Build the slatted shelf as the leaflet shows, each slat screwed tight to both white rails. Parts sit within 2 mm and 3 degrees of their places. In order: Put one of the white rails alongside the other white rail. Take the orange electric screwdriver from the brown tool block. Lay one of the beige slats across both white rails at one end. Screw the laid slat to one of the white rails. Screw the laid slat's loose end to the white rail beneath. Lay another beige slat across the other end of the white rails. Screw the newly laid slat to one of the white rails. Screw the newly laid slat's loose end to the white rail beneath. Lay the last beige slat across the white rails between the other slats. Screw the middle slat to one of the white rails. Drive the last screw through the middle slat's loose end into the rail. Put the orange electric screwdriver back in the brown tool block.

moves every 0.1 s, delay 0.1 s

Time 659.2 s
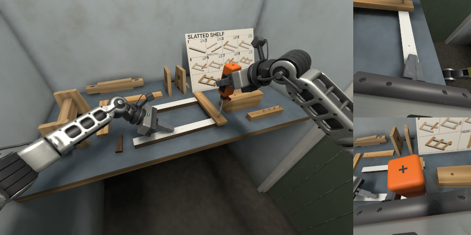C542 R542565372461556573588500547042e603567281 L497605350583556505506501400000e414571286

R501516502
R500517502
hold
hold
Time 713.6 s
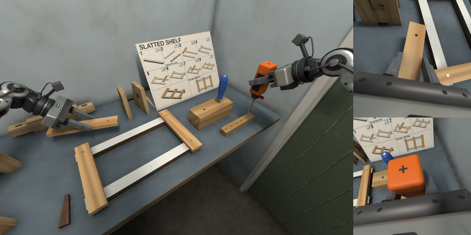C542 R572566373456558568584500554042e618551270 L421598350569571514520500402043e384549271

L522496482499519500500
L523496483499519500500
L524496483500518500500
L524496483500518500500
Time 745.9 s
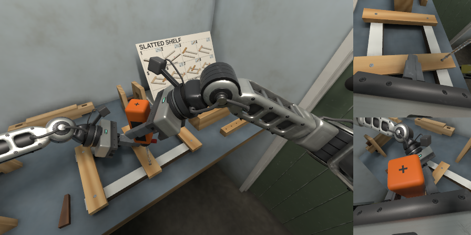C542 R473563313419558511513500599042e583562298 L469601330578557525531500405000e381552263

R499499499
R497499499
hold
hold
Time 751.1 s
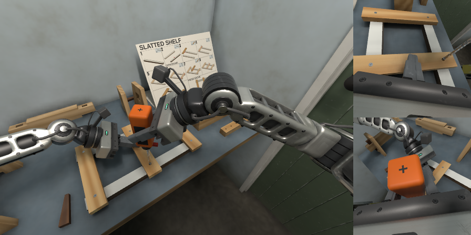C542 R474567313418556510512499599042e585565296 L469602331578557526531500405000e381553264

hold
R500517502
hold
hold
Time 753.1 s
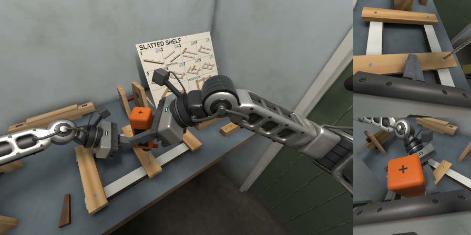C542 R474568313418556509510498599042e585565296 L469602331578557526531500405000e381553264

R498508503
R498504502
R498500501
R498490501 L500504499
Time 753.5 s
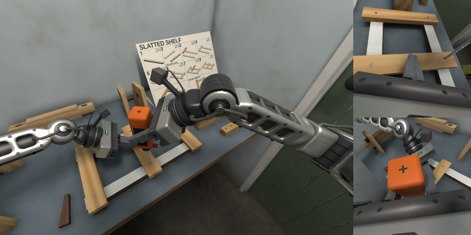C542 R474568313419557510512499599042e584565296 L469602331578557526531500405000e381553263

R500480502 L500503499
R507470509500504500500 L500496499
R515467518500508500500 L500487500500500501540
R524470529500512500500 L499477504500499500540
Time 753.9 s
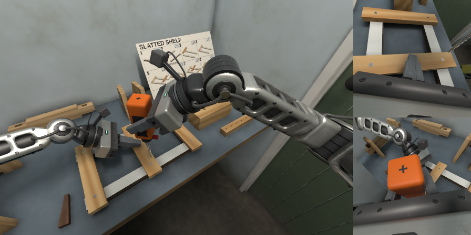C542 R474561314420558512515500599042e583561299 L469602330578557525531500405000e381553263

R530475538500514500500 L496472508500498500540e497486502
R534481543500516500500 L491472518500496500540e498486504
R536485544500518500500 L487475526500493500500e500488506
R537488545500518500500 L486479529500492500500
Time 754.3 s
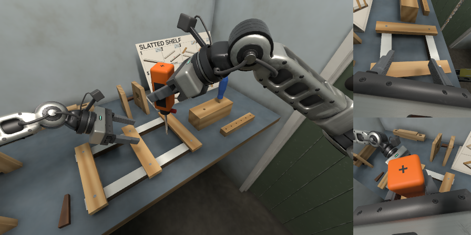C542 R487550330424558528535500594042e589554299 L467591335577557528534500406079e379547264

R538490545500518500500 L486484528500493500500
R538493545501519500500 L488489524500494500500
R538495545501519500500 L490493519500495500500
R538498544500518500500 L492497514501496500500
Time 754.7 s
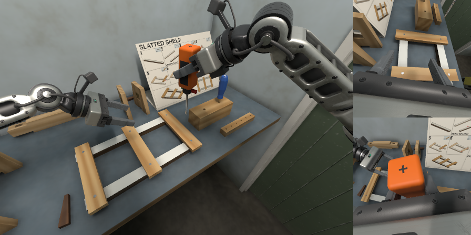C542 R503545349434558548559500581042e595550296 L461583346574557536544500410079e381545267

R537501543500517500500 L495500509
R535506540500515500500 L497502504500499500500
R530511534500513500500 L499501501
R521518523500510500500
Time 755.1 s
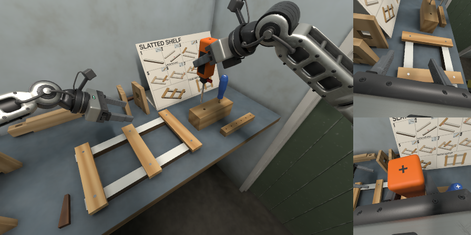C542 R521547370450558564579500561042e598549295 L458583351572557539547500412079e381545268

R512522513500506500500
R504519505501503500500
R501514500
R500507499
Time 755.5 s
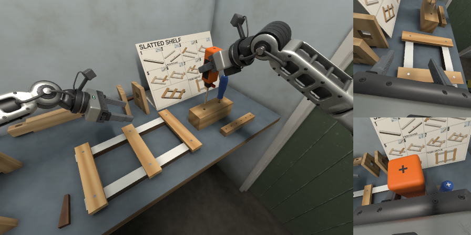C542 R526555375455558568584500555042e599552293 L458583351572557539547500412079e381545268

R500502499
hold
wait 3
R500501500
R500504500
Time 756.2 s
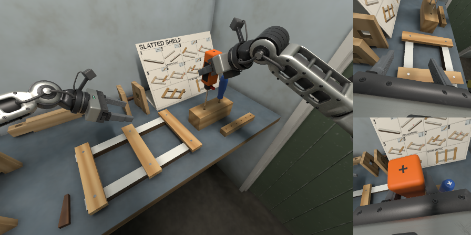C542 R526556375455558568584500555042e599553292 L459583351572557539547500412079e381545268

R500508499
R500511499
R500517499
R500522500
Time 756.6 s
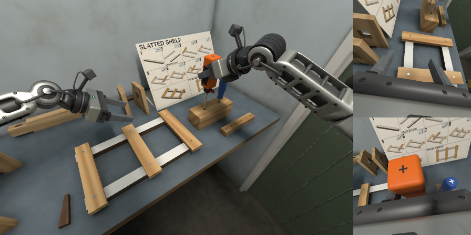C542 R526560375455558568584500555042e599555291 L458583351572557539547500412079e381545268

R500524500
R501523500
R500520499
R500515499e502502497
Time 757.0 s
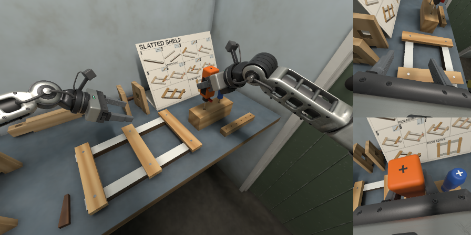C542 R526571375455558568584500555042e600559289 L458583351572557539547500412079e381545268

R500508500
R500504500
hold
hold
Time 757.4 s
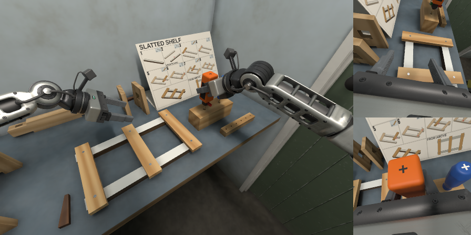C542 R526575375455558568584500555042e600560288 L458583351572557539547500412079e381545268

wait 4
R500499499
hold
hold
hold
R500499500499500500530
hold
R500499499500500500500
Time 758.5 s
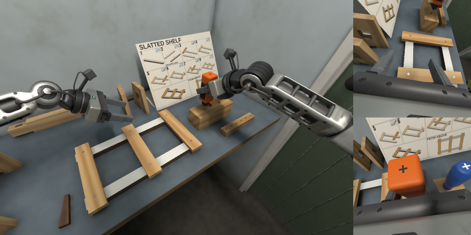C542 R526575375456558568584500555042e600560288 L458583351572557539547500412079e381545268

hold
hold
hold
R500501500
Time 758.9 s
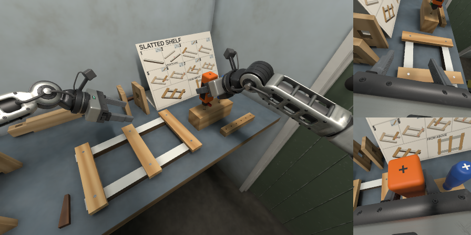C542 R526575375455558568584500555059e600560288 L458583351572557539547500412079e381545268

hold
R503499495
R508495487
R514492478
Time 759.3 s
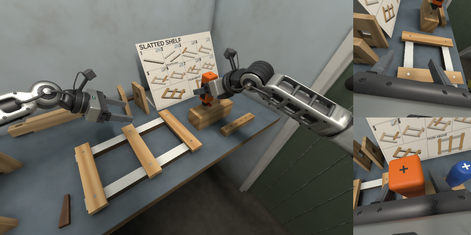C542 R526575374455558568584500555072e601560287 L459583351572557539547500412079e381545268

R519489471
R527488470500499500508
R535490474500498500500
R540493483500497500500
